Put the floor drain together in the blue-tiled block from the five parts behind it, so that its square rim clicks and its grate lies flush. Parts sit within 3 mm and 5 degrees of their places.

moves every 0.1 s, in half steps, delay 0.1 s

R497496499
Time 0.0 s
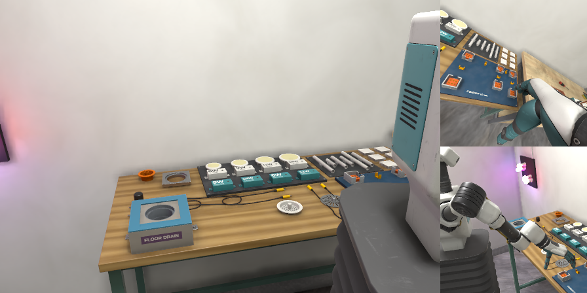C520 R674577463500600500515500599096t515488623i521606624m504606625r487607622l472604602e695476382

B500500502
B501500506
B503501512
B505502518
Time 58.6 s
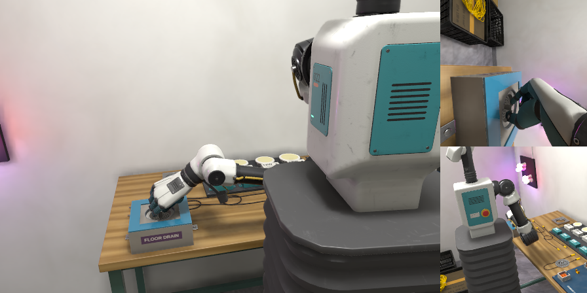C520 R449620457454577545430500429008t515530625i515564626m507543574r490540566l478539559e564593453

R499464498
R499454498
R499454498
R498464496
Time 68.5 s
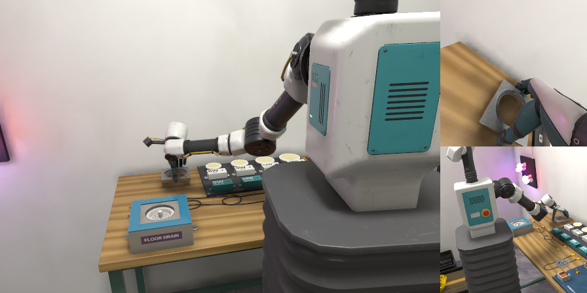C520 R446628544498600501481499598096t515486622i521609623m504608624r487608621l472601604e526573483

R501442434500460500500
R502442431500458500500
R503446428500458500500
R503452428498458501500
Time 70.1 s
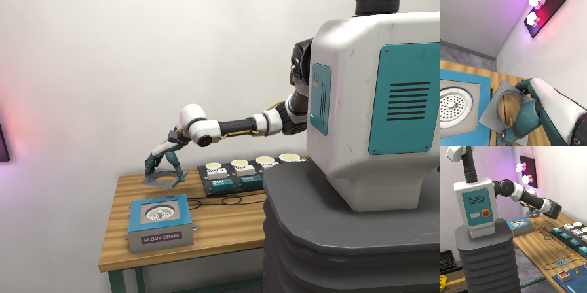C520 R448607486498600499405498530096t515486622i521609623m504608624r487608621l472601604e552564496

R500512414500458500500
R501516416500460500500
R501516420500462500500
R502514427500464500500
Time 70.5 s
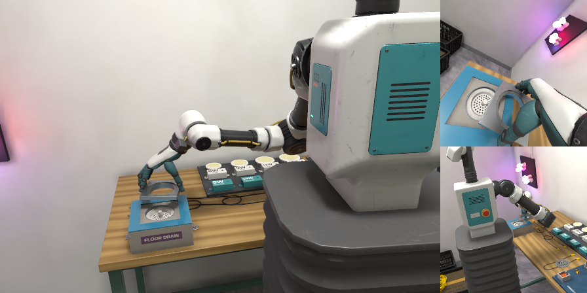C520 R448610470498600498400498503096t514486622i521608623m504608625r488608621l472601604e551577485

R501510443500472500500t501512503m500496501r500497501
R501508459500480500500
R499504476500488500500
R500500487
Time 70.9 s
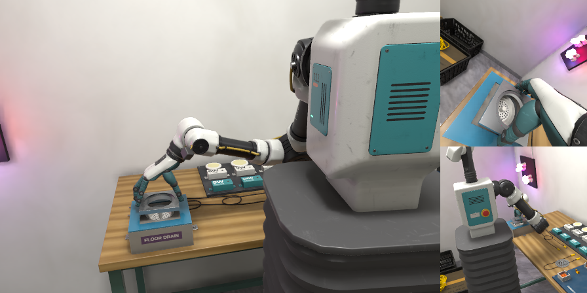C520 R448613458499600498401498483096t515486622i521608623m504608625r488608621l472601604e550584474

R501498493
hold
hold
hold
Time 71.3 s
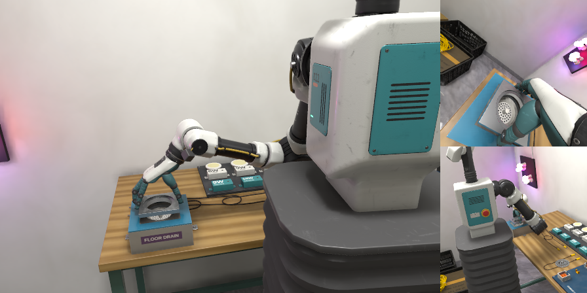C520 R448613457499600498402498481096t515486622i521608623m504608625r488608621l472601604e549585473

R499496498500498500500
hold
hold
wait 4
R500500496
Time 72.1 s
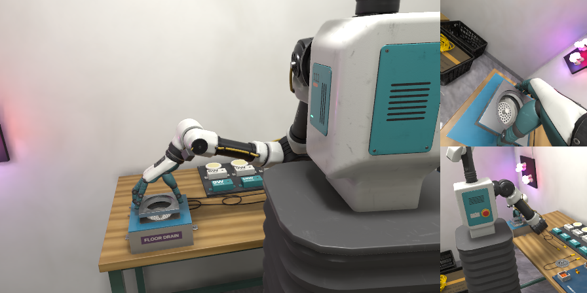C520 R448613457499600498402498480096t515486622i521608623m504608625r488608621l472601604e549585473

hold
hold
R499496498
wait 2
Ri499495502
hold
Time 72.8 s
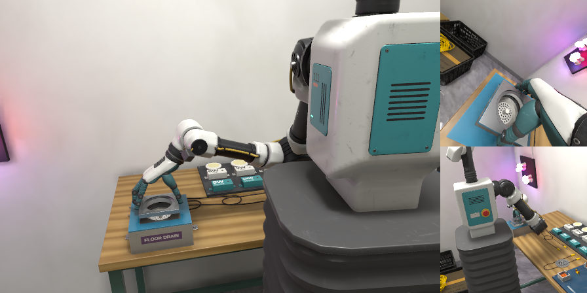C520 R448613457499600498402498480096t515486622i521608623m504608625r488608621l472601604e549585473

hold
R499504498
R500512500
R500516500
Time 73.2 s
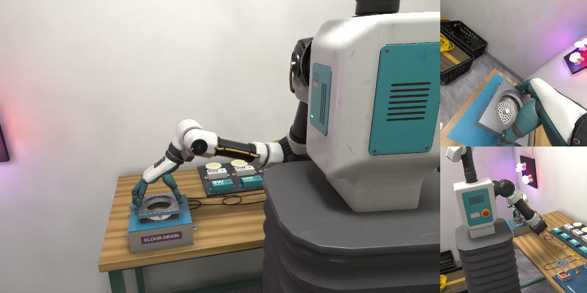C520 R448614457499600498402498480096t515486622i521609623m504608625r488608621l472601604e549586472

R502516499
R501512497500502500500
R501508497
hold
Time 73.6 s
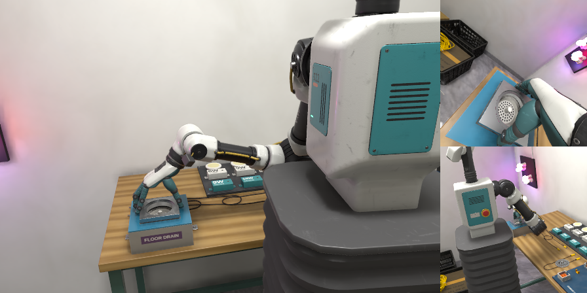C520 R448617457499600498402498480096t515486622i521609623m504608625r488608621l472601604e550587471

hold
Rt500506502i500498501m500498501r500499500
R499500498t500499500i501500500m500499500r500499500
Rt500498500i500502499m500502499r500502499l500502499
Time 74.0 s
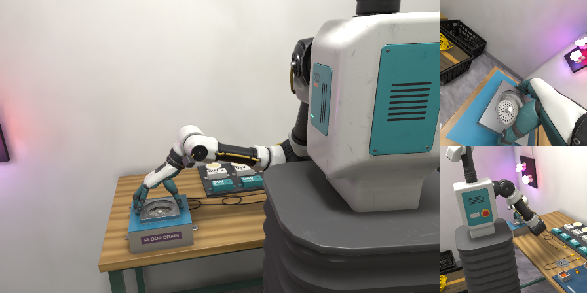C520 R448617457498600498402498481096t515485622i521609623m504608625r488608621l472601604e550587470

Rt500497499i500506497m500505498r500505498l500505497
Rt500493497i500510494m500509495r500509494l501507495
Rt500493495i500511493m500510493r500505497l500506496
Rt500496496i500505496m500504497r500502499l500505497
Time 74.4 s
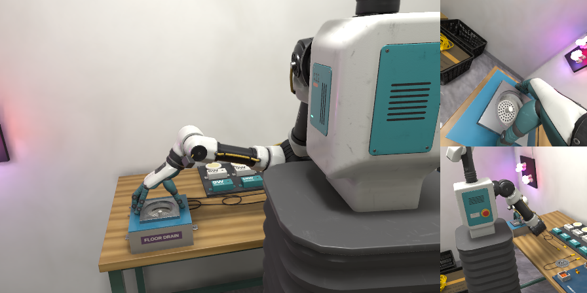C520 R448618457499600498402498481096t515480620i521613621m504614621r488614617l472607600e550587470

Rt500501499i500501499m500498501r500499501
Rt500503501l500501499
Rm500497502
R499494498t501501501l500501499
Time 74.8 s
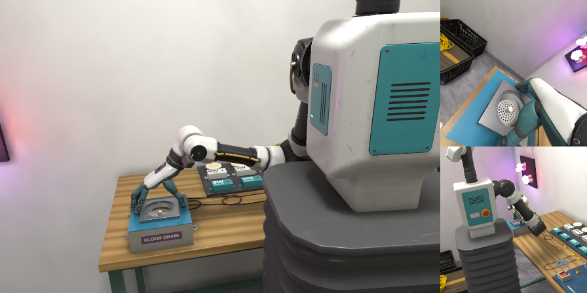C520 R448618457499600498402498481096t515480618i520612622m504614621r488614618l472609599e550587470

R499486498t500501501
R499478498
R501474497
R501478497
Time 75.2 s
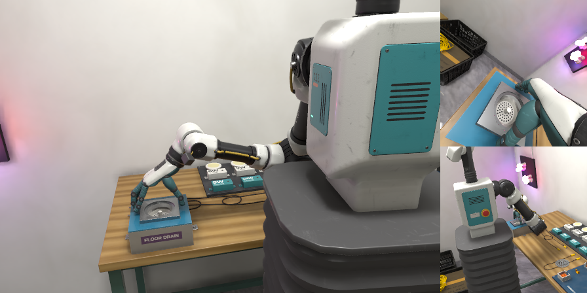C520 R448615457499600498402498481096t515481619i520612622m504614621r488614618l473608600e549586471

R501484497
R499490498
hold
hold
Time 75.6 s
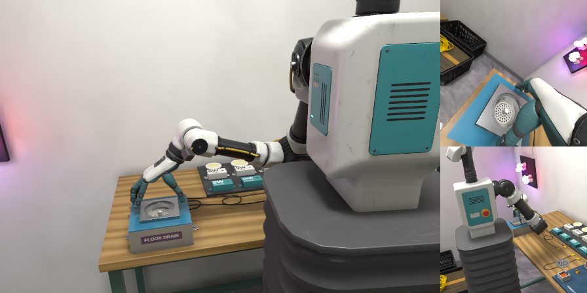C520 R448613457499600498402498481096t515481619i520612622m504614621r488614618l473608600e549585473

hold
Ri500503498m500498500l500501499
Rt500502501i499501499m500483502r500492502l499501499
Rt500504502i497498500m500453491r500459499l500481507
Rt500506503i495496501m501439469r501432475l504448499
Rt500506503i496497501m502451455r502440454l506434474
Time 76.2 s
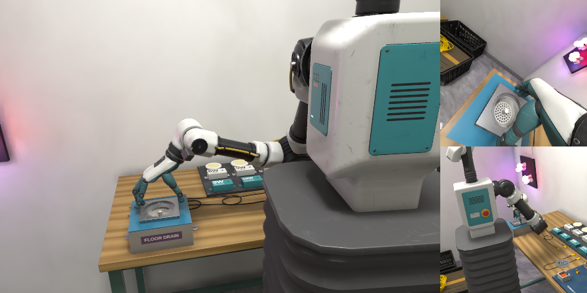C520 R448613457499600498402498481096t515483621i518607623m504580619r488587620l473597606e549585473

Rt500504502m502476463r501468452l505455455
Rr501493472l502483463
Rm501498494r501499493l501499481
Rr501500498l501500497
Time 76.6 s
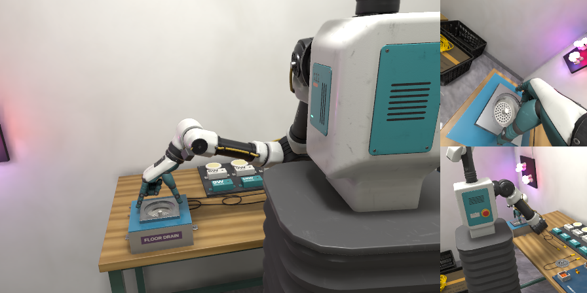C520 R448613457499600498402498481072t515488623i515605624m506544576r490540569l478539564e549585473

Rt500505501i500495501m500500499r500500497l500500497
R499500498l500500498
R500502500t500506501i500495501r500500498
R498504501t500505501i500494501r500500499
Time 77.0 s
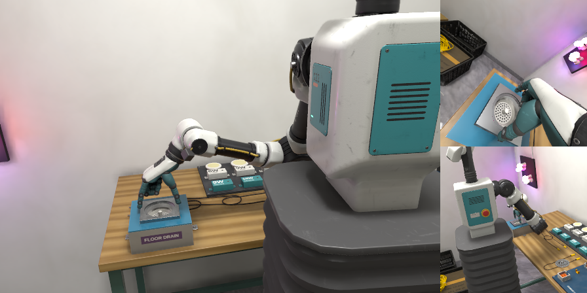C520 R448613457499600498402498481065t515492624i515600625m506544574r490540566l478539560e549585473

R501506502t500510502i500490502m500500497r500500498l501500498
R500510500t500501500i500499500m499500500r500500501l501500500
R502514499m500500501r500500501
R501516497r500500501l500500501
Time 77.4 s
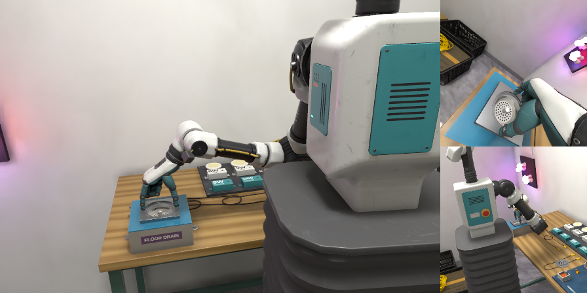C520 R448615458499600498402498481056t515498625i515594626m506544573r490540566l479539559e549585473

R504522498t500497499
R506530499i500502500
R508534498i500503500
R509538500t501498500
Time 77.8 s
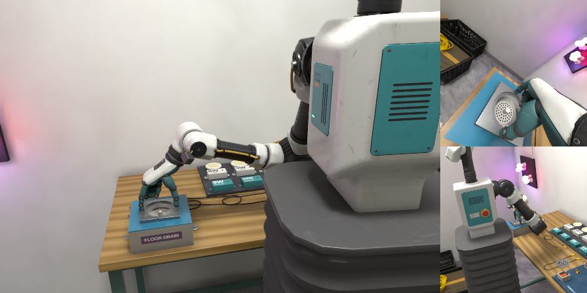C520 R448615457499600498402498481058t514497624i515596626m506544575r490540566l479539560e549586472

Rt501497500i500503499
R507538501t502497500i501503499
hold
Ri501503499
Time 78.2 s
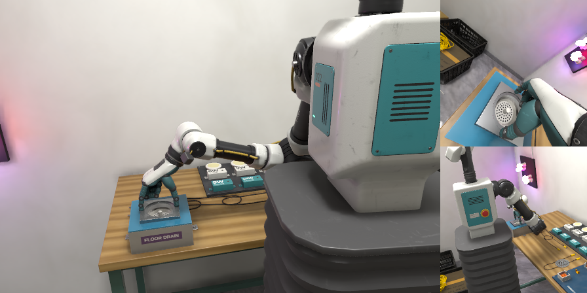C520 R448615457500600499402499481059t514497624i514597625m506544575r490540566l479539560e548586471

Rt503496500
hold
Ri501504500
hold
R509540500
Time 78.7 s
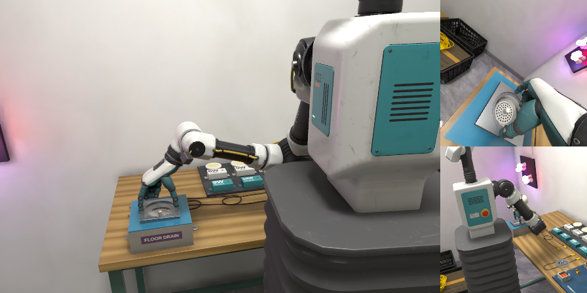C520 R448615457500600499402500480059t514497625i515597625m506544575r490540566l479539560e548586471

R511542499i501502499
R511544499t501502501i500496501m500500499r500500499l500500499
Rt501508501i500491501m500500497r500500497l500500497
Rt501510501i501490501l501500497
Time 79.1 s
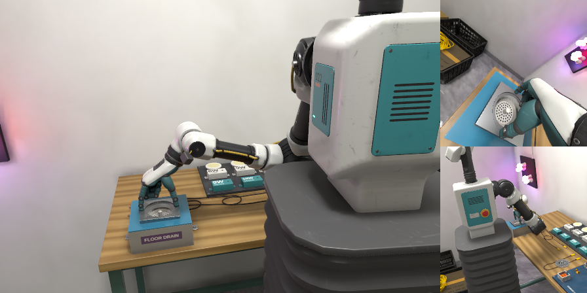C520 R448615457500600499402499480058t514497625i514596626m506544574r490540566l479539560e548586471

Ri502490501m500500497r500500497
Rm500500497r500500497l501501497
Rt502508501i501491501m500500497
Rt502506501i501494501m500500497r500500497
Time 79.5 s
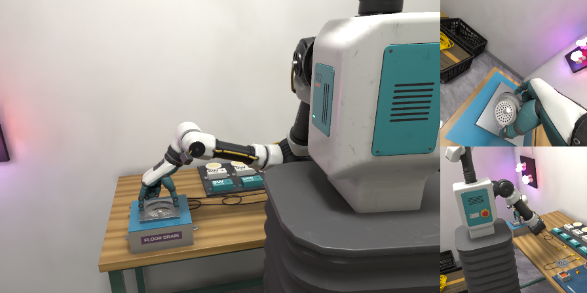C520 R448615457500600499402500481058t513497625i514595626m506544571r490540562l479539556e548586471

R510544502t502503501i501497501m500500497r500501497l500500498
R512548501t502502501i501498501r500501499l500501499
R512550501t502501500i501499500m500501500
R497500499500500500500t502502500i501498500m500500502r500501502l500500501
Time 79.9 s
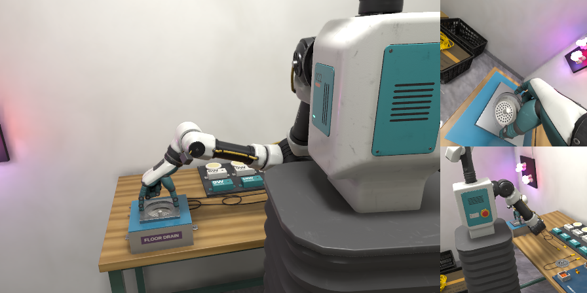C520 R448615457500600499402500481058t513497625i514595626m506544567r490541559l479540554e548586471

Rl500499502
Rt501501500i501495501
Rt500502500i500497501
hold
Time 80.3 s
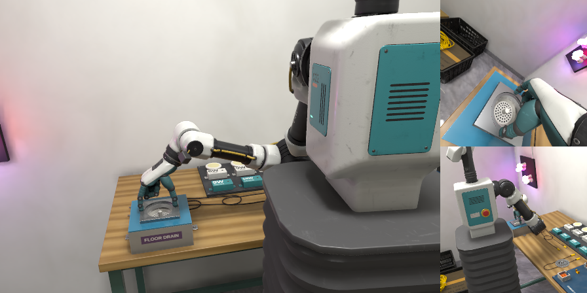C520 R447615458501600499402501481056t515498625i515594626m506544569r490542561l479540556e547587471

Ri500497500r500499500
R501496497t500501500i500498500m500500501r500499501
R499488498t501501500i500502500m500500506r500499505l500499504
R499472498t501511500
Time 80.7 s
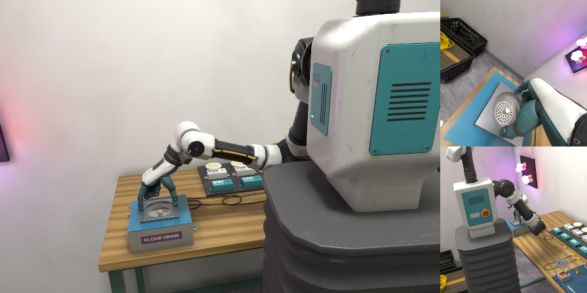C520 R447615457500600499402500481055t514499625i515594626m506544569r490541562l479540556e548587470

R501456497m500500504
R501454497t500510500i500502500
R501462497t500510500
R498474496t500510500
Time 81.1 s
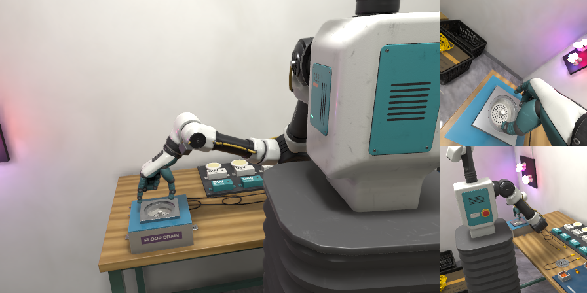C520 R448608457500600499402500481046t515510625i515598626m506544574r490540566l478539560e546584474

R499484498t500509500i500501500
R499492498t500508500
Rt500508500
R500496496t500508500i500502500
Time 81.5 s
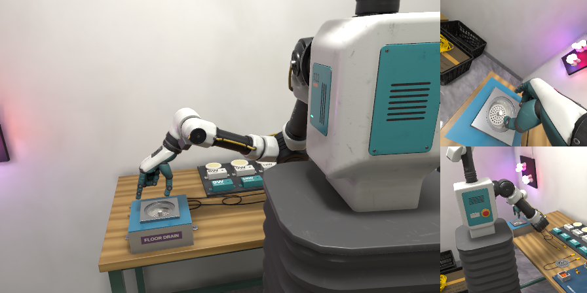C520 R447606457500600499402500481036t515521625i514599626m506544574r490540566l478539560e546583476

Rt500502500
Rt501500499i501495501m500500499r500500499l501501499
R499498498t500502500i500494500m499500500r499500500l501500500
Rt500502500i500492499m499500500
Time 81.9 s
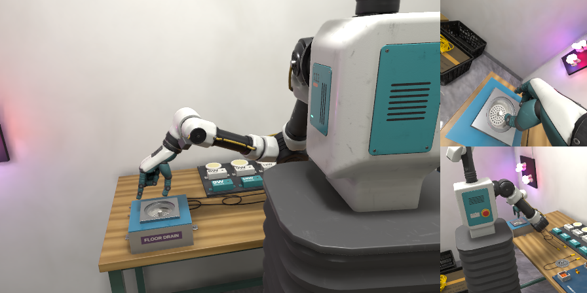C520 R448605457500600499402500481029t515525624i515595627m506544574r490540566l479539559e545583476

Rt500501500m500500501
Rt500502500i500499498m501500500 B493501497
Rt500502500i500494499 B482503491
Ri500489500 B468506484
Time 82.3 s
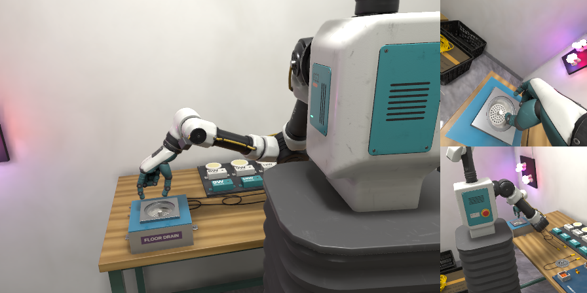C520 R448606458501600499402500481024t515527625i515590625m506544575r490540566l479539560e546583476

Rt500502500i500489500 B456508479
Ri500488500 B446510474
Ri500488500 B440511471
Ri500487500 B437512469
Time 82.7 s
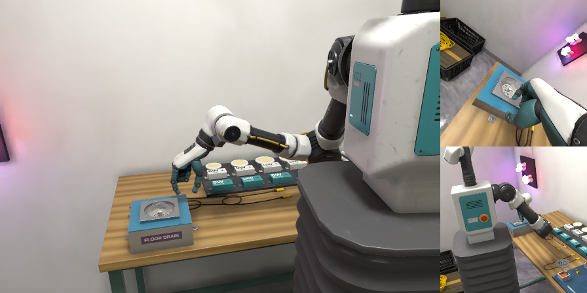C520 R474605462500600499401500488015t515529625i515575626m507544574r490540566l479539560e570582475

Rt500504499i501497499 B437512469
Rt500508498i501494498m500500498r500500498l500501498 B440512471
Rt500500499i500497500m499500500r501500500l500501500 B445511473
Rt500502499i500493499m500500499r500500499l500500499 B453509477
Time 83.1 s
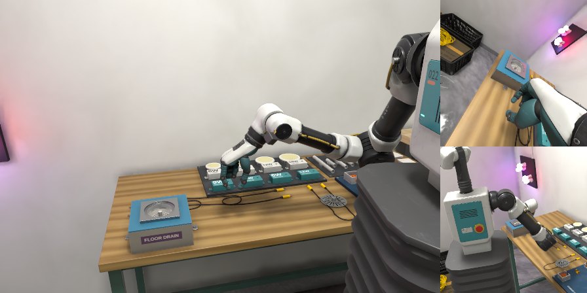C520 R508605465500600499400500496005t515534623i516566624m507544573r490540565l479539559e603583469

Rt501504498i501491498m500500497r500500497l500500498 B463507482
Rt500496501i500502500m500500501r500500501l500500501 B476504488
Rt500499501i500501501m500500501r500500501l500500501
Rt500502500i500498500m500500499r500500499l501500499
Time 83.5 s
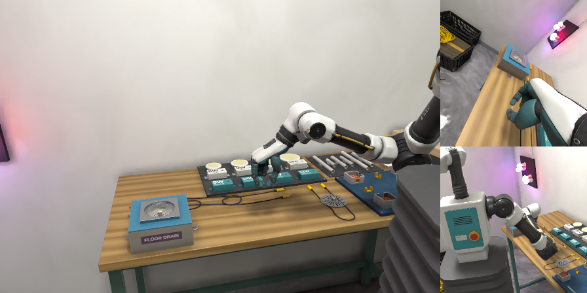C520 R526605465499600499400499501004t516534623i516561624m506543573r490540565l478539558e624583463

Rt501508498i501491498m500500497r500500497
Rt499496501i499502501m500500501r500500501l500500501
Rt499493502r500500502l500500502
Ri499507502
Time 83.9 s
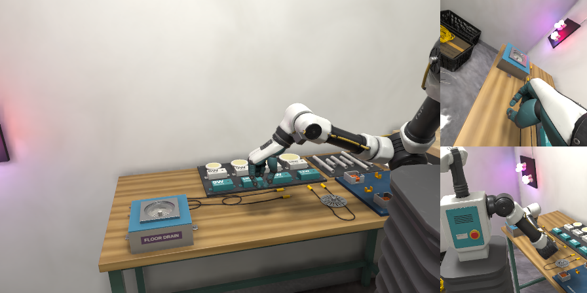C520 R524606466500600499400500501001t515535623i516559624m507543572r490540564l479539558e624583464

Rr500500501
hold
hold
R505502502502502499500
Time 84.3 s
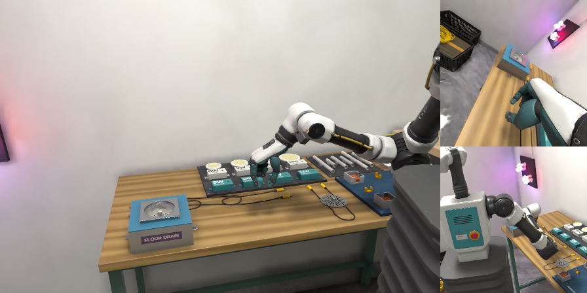C520 R525605465500600499400500501009t515530625i515564626m507543574r490540566l479539559e625583464

R516504505506504499500
R535510511514506497500
R551516520520510494500
R570524529526514493500
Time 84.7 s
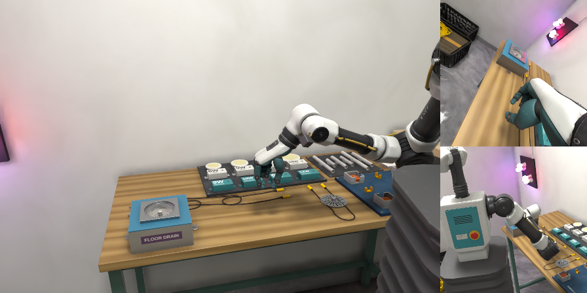C520 R529607467501600505400501504009t515530625i515564626m507544574r490540566l479539559e628582464

R581528534530516493500
R588532535532518492500
R589532536534518491500
R590534538534518491500
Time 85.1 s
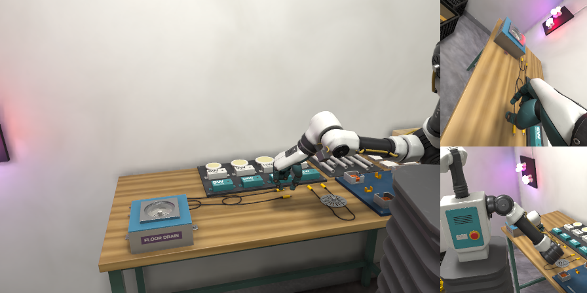C520 R546613475507597523401504516009t515530625i515564626m507544574r490540566l479539559e643579464

R589534539534518491500
R589534539534520491500
R589534539534520491500
R589536539534518491500
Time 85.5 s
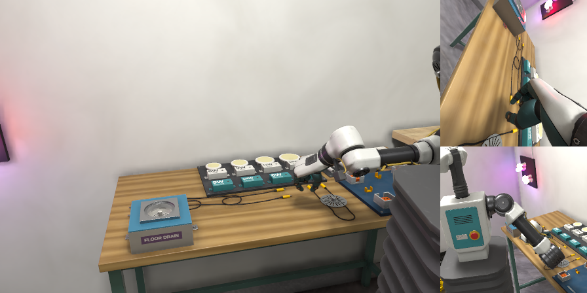C520 R564619484517589543404504529009t515530625i515564626m507544574r490540566l479539559e657575460

R583534537532518492500
R573528531528516492500
R560524527523514492500
R544516520520510494500
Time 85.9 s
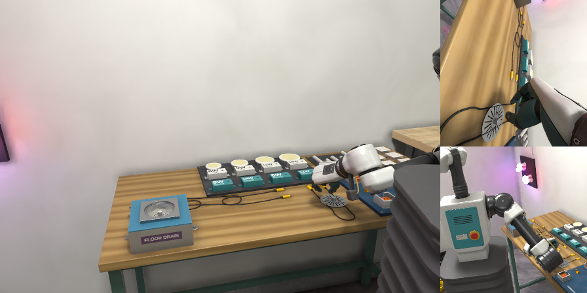C520 R580626491526578557408502540009t515530625i515564626m507544574r490540566l479539559e667572454

R530512514514506497500
R517506507508504498500
R506502503504502498500
hold
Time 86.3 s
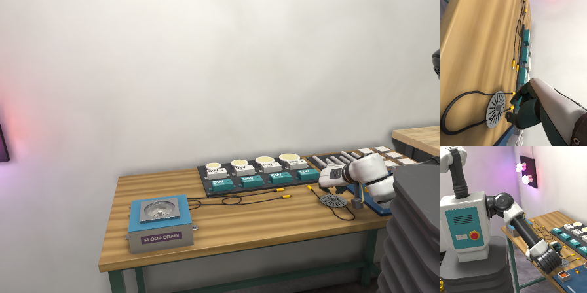C520 R586628495530572562410500544009t515530625i515564626m507544574r490540566l479539559e670571451

hold
hold
R499498498
hold
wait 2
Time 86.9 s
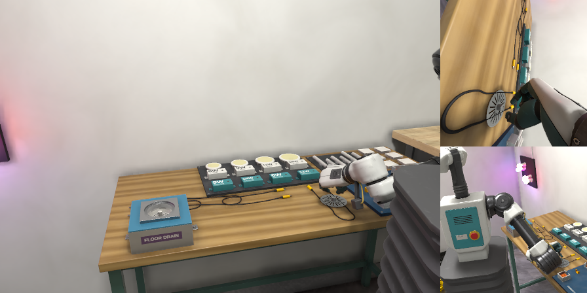C520 R587628495531572562410500544009t515530625i515564626m507544574r490540566l479539559e670571451

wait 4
R495498498
hold
hold
hold
R499496498
hold
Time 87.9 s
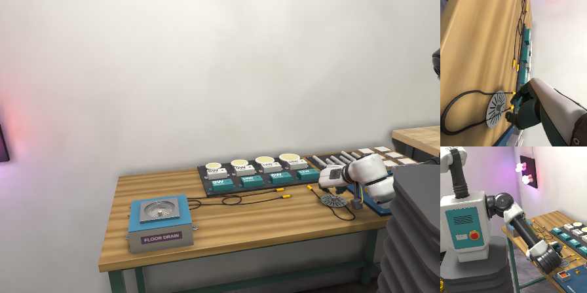C520 R586628495531572562410500544009t515530625i515564626m507544574r490540566l479539559e670571451

hold
hold
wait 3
R502508499
R504518500
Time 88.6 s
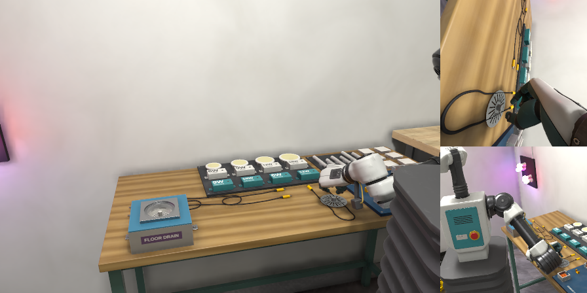C520 R586628495531572562410500544009t515530625i515564626m507544574r490540566l479539559e670571451

R506526499
R504528498
R501522497
R499514498
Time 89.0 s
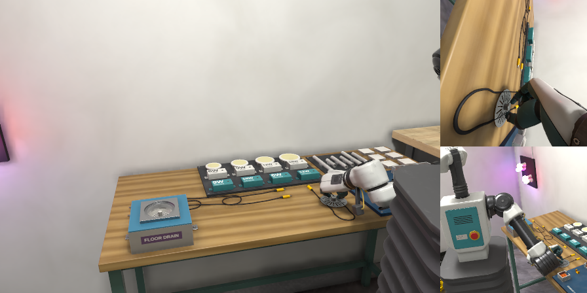C520 R588633495531572562410500544009t515530625i515564626m507544574r490540566l479539559e670572449

hold
hold
hold
Rt500507500i500494500
hold
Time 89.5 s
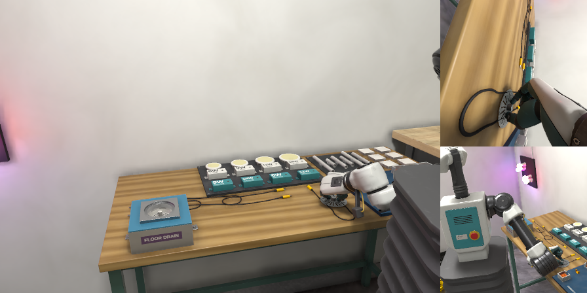C520 R588635495531572562410500544009t515530625i515563626m507543574r490540566l479539559e670573448

Ri500494500
Rt500503499
R497498499t501507498i501493498m500500499r500500499l500500499
Rt501509497i502491497m500500497r500500497l501500497
Rt501510497i502490496
Ri502490497m500500497r500500497
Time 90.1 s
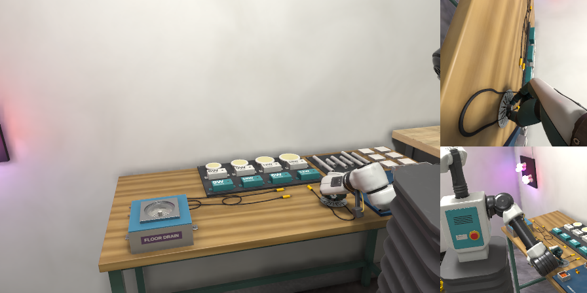C520 R588635495531572562410500544003t515534625i516559626m507544573r490540565l479539558e670573448

Rm500500497r500500497l500500498
Rm500500497l500500498
Rm500500497r500500497l500500498
Rm500500497l500501498
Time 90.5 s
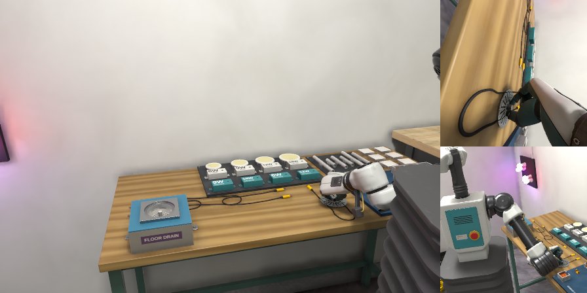C520 R588635495531572562410500544002t515534625i516559626m507544569r490540561l479539555e670573448

R499494498
R498488496i501491497m500500497r500501498l500501498
R496478497
R497468499t501508498i501492498m500501499r500501499l500501499
